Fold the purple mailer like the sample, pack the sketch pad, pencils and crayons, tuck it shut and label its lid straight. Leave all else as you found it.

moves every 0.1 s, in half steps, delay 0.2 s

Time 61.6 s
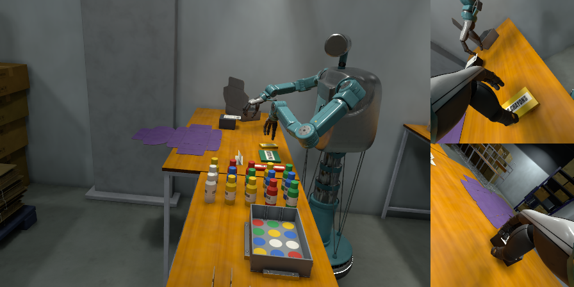C520 R567638774475597492408474471030t515524624i521569625m504569625e664590822 L591646698500600500522500402072t515497624i521410625m504409625e616615608

Lt500511498i496490498m502531456
Lm502514469
hold
Lm500501495
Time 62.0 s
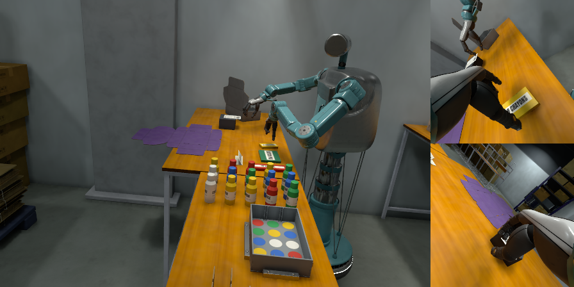C520 R567638774475596492408474471030t515524624i521569625m504569625e664590822 L590646698500600500522500402069t515509624i516397624m506453589e616615608

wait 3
Ri500501500
Rt500495501i500507502m500494497
Rt500483502i498520502m501482483
Rt500473501i496528500m502474463
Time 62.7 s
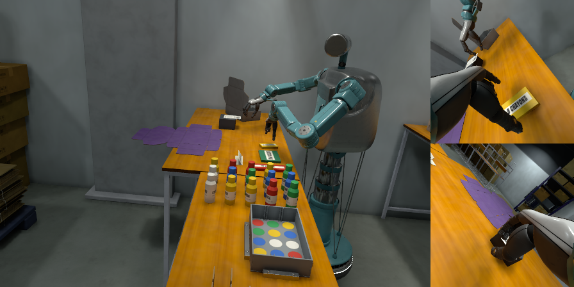C520 R567638774475596492408474471031t515524624i521570625m504569625e664590822 L591646698500600500522500402071t515512623i515394624m506456574e616615608

Rt501472498i495527496m501481460
Rt500480496m501493472
Rt500489497i498508498
Rm500500495
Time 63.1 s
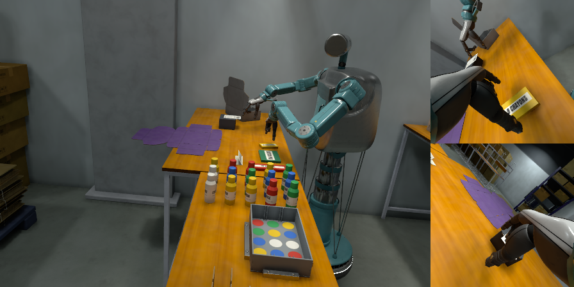C520 R567638774475596492408474471057t515499626i517598626m506543590e664590822 L590646698500600500522500402071t515512623i515394624m506456574e616615608

Rm500501495
hold
hold
R500468497t500504501i500495501 L464492478503486503500t500496502i500506502
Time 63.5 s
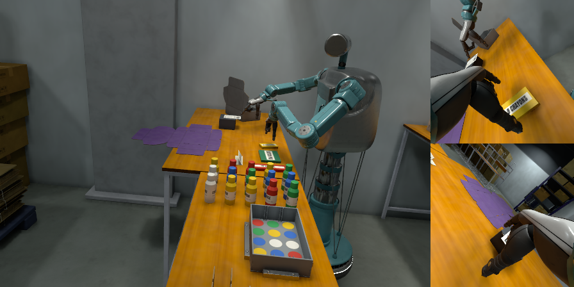C520 R567638774475596492408474471072t515488623i515606623m506543576e664590822 L590646698500600500522500402071t515512623i515394624m506456574e616615608

R499442493t500510502i500489502 L430484456505472506500t500489502i500510502
R497454494 L416480444508464509500
R500482497t500507501i500493501 L418482442508464509500t500494500i500505500
R501498501t500504500i500495500 L416482444508464509500t500497500i500504500
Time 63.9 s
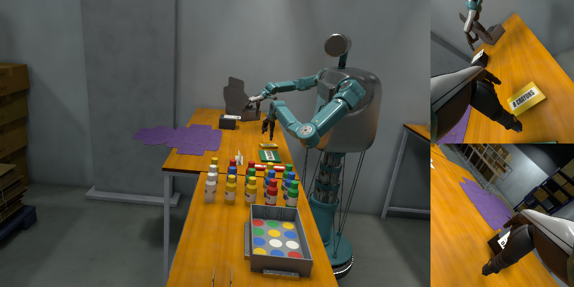C520 R567632774475596492408474471065t515492624i515600625m506544574e664588822 L583644693498600502532502405065t515508624i515400625m506456574e617614605

Rt500503500 L418480445508464509500t500496500i500504500
Rt500503500 L418480445508464509500t500492501i500507501m500500499
Ri500498500 L418482445507464507500t500499500i500501500m501500500
Rt500508501i500492501m500500498 L416490446507466507500t500496500i500505500m500500499
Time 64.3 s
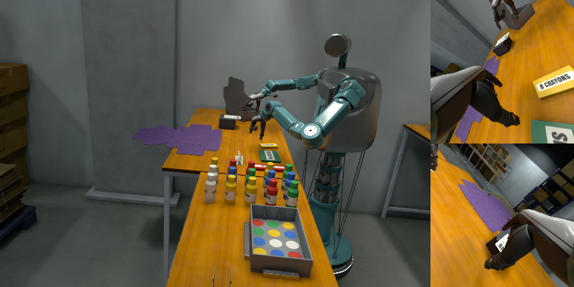C520 R567629774475596492408474471053t515500625i515592626m506544574e664587822 L565640681490599506555511417053t515500625i515407626m506456574e619612598

Rt500499500i500499500m501500500 L416498446507466510500t501488500i501512500m500500497
Rt500500499i500503500m500500501 L418510445507464510500t500499500i500501500m499500500
Rt500498499 L418518445508464509500t500505499i500494499m500500501
L416522446508464509500m500500502
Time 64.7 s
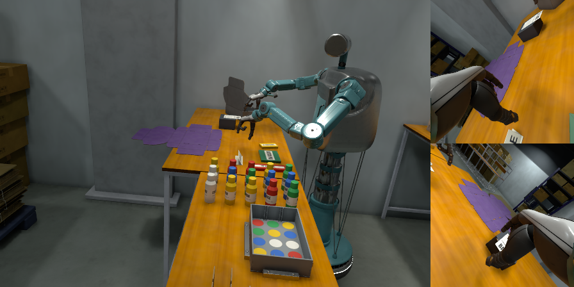C520 R567629774475596492408474471046t515504625i515587626m506544573e664587822 L547638670483598508574518435042t515493625i516415626m506456573e619611597

L418522448507464510500
L419524446507464510500
L419524446508464509500
L416522446508464509500
